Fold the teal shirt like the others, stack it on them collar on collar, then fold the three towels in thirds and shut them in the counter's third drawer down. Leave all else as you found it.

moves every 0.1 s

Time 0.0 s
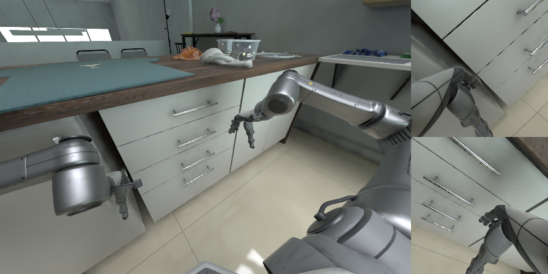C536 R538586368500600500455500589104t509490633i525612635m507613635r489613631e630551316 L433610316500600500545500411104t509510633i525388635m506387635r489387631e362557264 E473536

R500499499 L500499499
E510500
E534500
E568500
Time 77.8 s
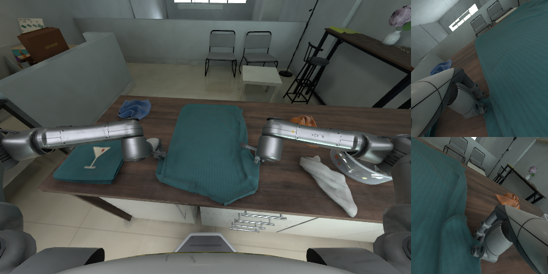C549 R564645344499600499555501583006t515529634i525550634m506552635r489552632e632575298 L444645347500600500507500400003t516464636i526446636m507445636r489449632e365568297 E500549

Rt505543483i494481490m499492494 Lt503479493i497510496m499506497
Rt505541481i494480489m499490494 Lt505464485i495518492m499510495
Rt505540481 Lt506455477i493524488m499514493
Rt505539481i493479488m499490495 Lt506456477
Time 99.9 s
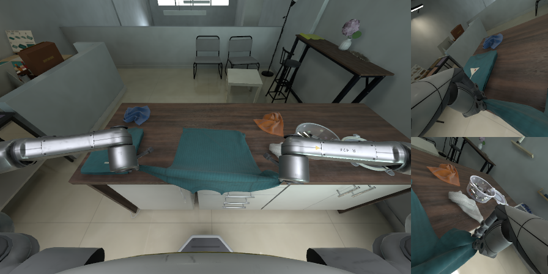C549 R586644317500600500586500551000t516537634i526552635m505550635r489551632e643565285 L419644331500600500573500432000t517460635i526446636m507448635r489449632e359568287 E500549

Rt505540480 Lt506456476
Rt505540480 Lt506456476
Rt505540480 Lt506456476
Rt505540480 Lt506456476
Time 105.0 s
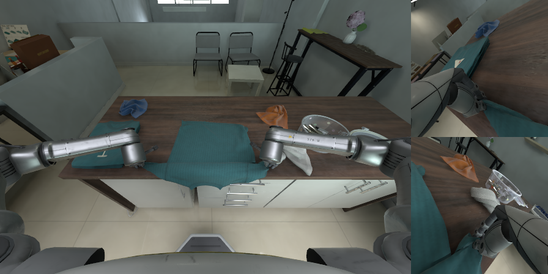C549 R584661345500600500585500553000t516537634i526552635m505550635r489551632e633576295 L415661345500600499575500434000t517460635i526446636m507448635r489449632e363577290 E500549

Rt505540480 Lt506456476
Rt505540480 Lt506456476
Rt505540480 Lt506456476
Rt505540480 Lt506456476
Rt505540480 Lt506456476
Rt505540480 Lt506456476
Rt505540480 Lt506456476
Rt505540480 Lt506456476
R500500504t505540480 L500499504t506456476
R500500513500499500500t505540480 L500499513501501501500t506456476
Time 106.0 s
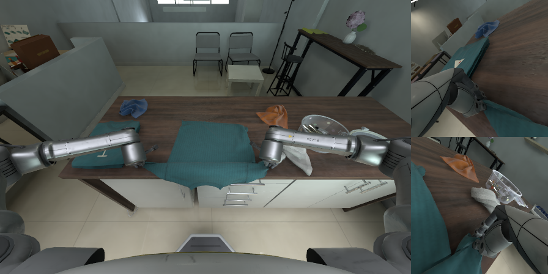C549 R584661346500600500585500553000t516537634i526552635m505550635r489551632e633576296 L415661346500600500575500434000t517460635i526446636m507448635r489449632e363577291 E500549

R500500516t505540480 L500499515t506456476
R500500509501500500500t505540480 L500499509t506456476
R500499502t505540480 Lt506456476
Rt505540480 Lt506456476
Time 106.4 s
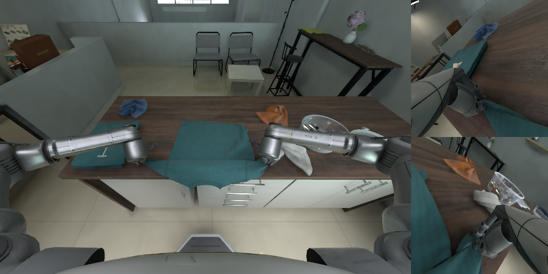C549 R584661350500600500584500554000t516537634i526552635m505550635r489551632e632576297 L415661350499600500575501434000t517460635i526446636m507448635r489449632e364577292 E500549

Rt505540480 Lt506456476
Rt505540480 L500500499t506456476
Rt504537483i493480490m500491495r500501500 Lt505459479i493523488m498510494r500498500
Rt502521492i497495496m501503498r500509501 Lt502477490i497508495m499499497r500491501
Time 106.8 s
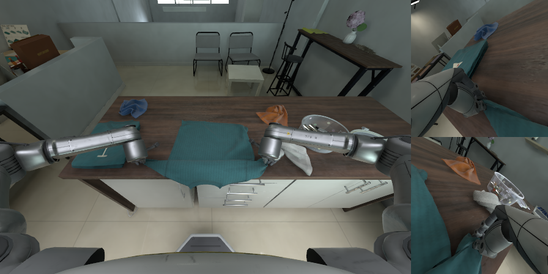C549 R584661350500600500584500554000t516537634i526552635m505550635r489552632e632576297 L415661350499600500575501434000t517459635i526445636m507448635r489448631e364577292 E500549

Rt499500499i500513500m501513500r500517500 Lt499502498i500489499m499485500r500483501
Rt498490501i500519501m501518501r500519500 Lt498514499i500483500m500479501r500481500
Rt498487501i500520500m500518501 Lt497517500i498482499m500482500r500486499
Rt498487501i499513500m500513501r500508500 Li499488500m500490500
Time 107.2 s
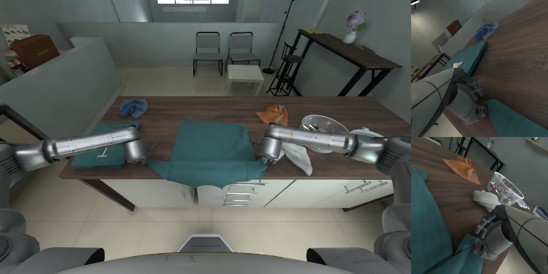C549 R584661350500600500584500554026t515530634i525573636m506570635r489572632e632576297 L415661350499600500575501434028t515471634i525427635m507427635r489428631e364577292 E500549

Rt499491500i499504499m500506500 Lt499504501i499497500m500498500
Ri500499500 Lt500500501
hold
Lt500499500
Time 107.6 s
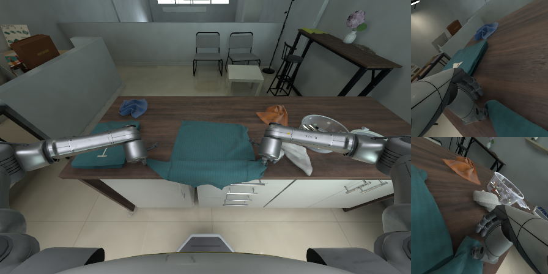C549 R584661350500600500584500554033t514524634i525574635m506574635r489575632e632576297 L415661350499600500575501434031t515473635i525426635m506426635r489426631e364577292 E500549

Rt500499501
Rt500500501
Rt500501501
hold
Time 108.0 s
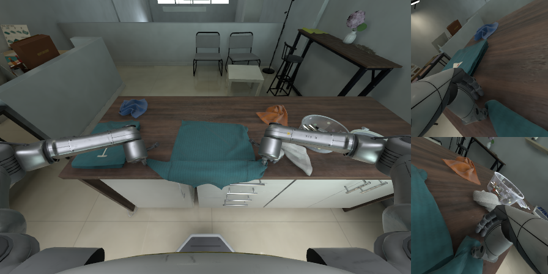C549 R584661350500600500584500554033t514525634i525574635m506574635r489575632e632576297 L415661350499600500575501434030t515473634i525426635m506426635r489426631e364577292 E500549

Rt500501500
R501499499t500499500i500502500m500502500r500502500 L500498499t500501500i500499500m500499500r500498500
R502493500t499496499i500505500m500505500r500505500 L498492500t499504500i500495500m500495500r500495500
R504486502t499495499 L496485502500500499500r500495500
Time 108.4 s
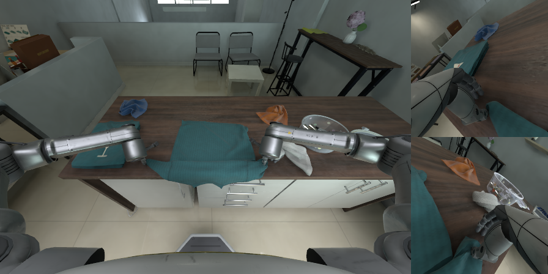C549 R584659350500600500584500554038t514523634i525577635m506577635r489578632e632575297 L414659350499600500575501434035t514475634i525423635m507423635r489423631e364576292 E500549

R505481502 L495481502
R504480502t500500501 L495479503t500502500
R500477507500497500500t500502500 L503476507500501500500
R495472513500495500500 L513472512500503500500
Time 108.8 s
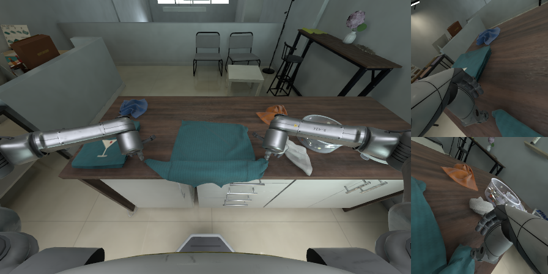C549 R585650353500600500583500556040t514522634i525578635m506579635r489580632e634569297 L414650353500600500574500433040t514477634i525421636m507421635r489421631e362571292 E500549

R491470515499494500500t500501500 L519470515500505500500
R491470516500493500500 L520470516500506500500
R491470515500493500500 L519470516500505500500
R492470514500493500500 L519470515500505500500
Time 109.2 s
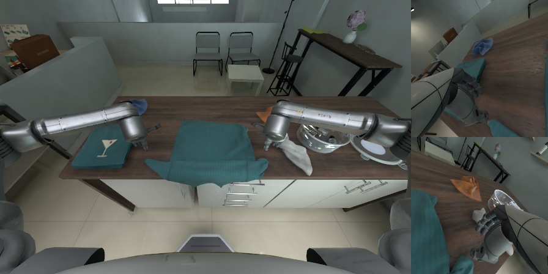C549 R581638359500600500577500564040t514523634i525578635m506579635r489580632e633563299 L422637360500600500569500427040t514477634i525421635m507421635r489421631e365566298 E500549

R492469515500493500500 L519469515500505500500
R491470515500493500500 L520470515500505500500
R487473514500493500500 L524473518500505500500
R484477512500493501500 L529477521500505500500
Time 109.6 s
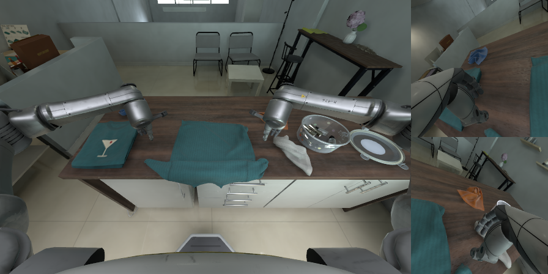C549 R577626366500600500570500572040t514523634i525578635m506579635r489580632e632556303 L432626368500600500563500422040t514477634i525421635m507421635r489421631e371562305 E500549

R483479511501494501500 L532479522500505500500
R483479510501494500500 L532479522501505500500
R482478510500493500500 L532478522501505499500
R482478510500493500500 L532478522500505499500
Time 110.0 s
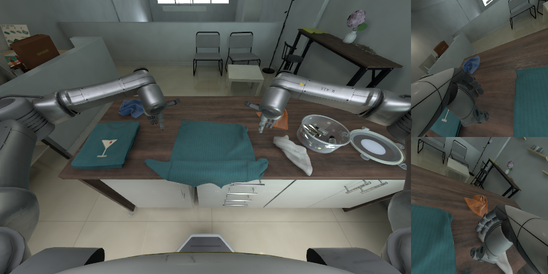C549 R569617371500600500562500578040t514523634i525578635m506579635r489580632e628553306 L445617377500600500557500418040t514477634i525421636m507421635r489421631e381559315 E500549

R482479510500493500500 L532478522500505500500
R483480510500494500500 L530479521501505500500
R489486507500496500500 L520486513501504500500e518499512
L507494504
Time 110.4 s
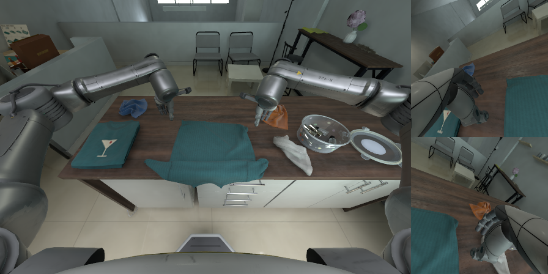C549 R564611374500600499557500582040t514523634i525578635m506579635r489580632e624550310 L456610384500600500552500415040t514477634i525421635m507421635r489421631e390556322 E500549

L500499499
R499498498
R499499498
hold
hold
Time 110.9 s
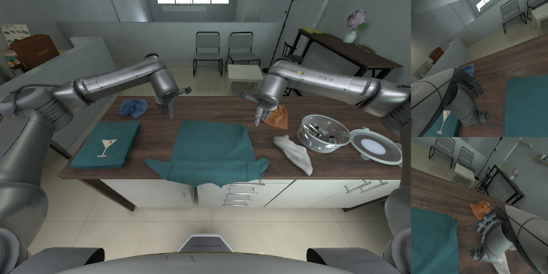C549 R563610374500600500557500582040t514523634i525578635m506579635r489580632e625550310 L456610385500600500552500415040t514477634i525421635m507421635r489421631e391557322 E500549

R499499499
hold
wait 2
B502500500
L500499499 B508499500
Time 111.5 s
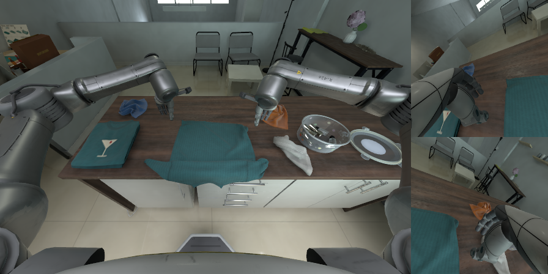C549 R563610374500600500557500582040t514523634i525578635m506579635r489580632e624550310 L456610385500600500552500415040t514477634i525421635m507421635r489421631e391557323 E500549

B518498500
B529497500
B537497500
B543496500
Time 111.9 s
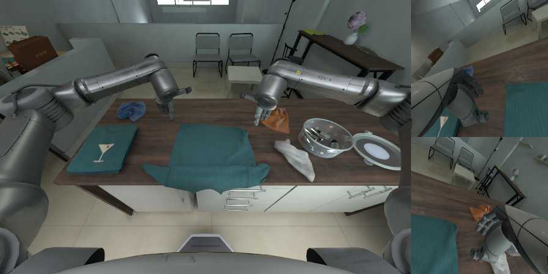C548 R563610375500600500557500582040t514523634i525578635m506579635r489580632e624550312 L456610386500600500552500415040t514477634i525421635m507421635r489421631e391557324 E500549

B545496500
B545496500
B541496500
B535496500
